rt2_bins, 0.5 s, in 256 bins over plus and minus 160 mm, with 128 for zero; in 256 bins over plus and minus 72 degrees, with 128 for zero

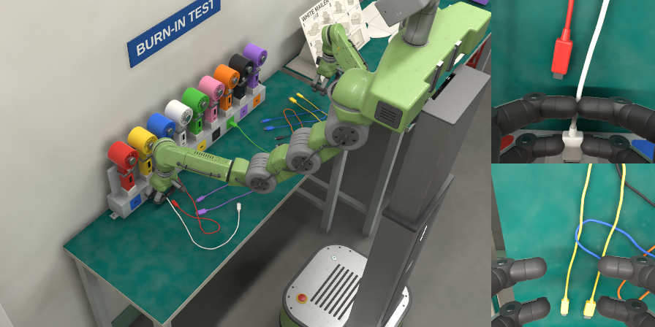R 430 -343 110, 0 0 -100, 1 100 0, 37, tips 18 -27 130, 18 26 130, -18 26 130, -18 -27 130. L 608 403 23, 19 -2 -98, 0 100 -2, 0, tips 18 10 126, 18 -5 124, -18 -14 129, -18 14 129. Base. Camera -351 1248 1531, 40 -55 -73, -79 -61 3

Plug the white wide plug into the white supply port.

0 128 128 128 128 128 128 179 128 128 128 128 128 128 128 128 128 128 128 128 137 127 128 128 126 128 255 128 125 127 128 132 127 128 131 126 128 126 127 128 128 128
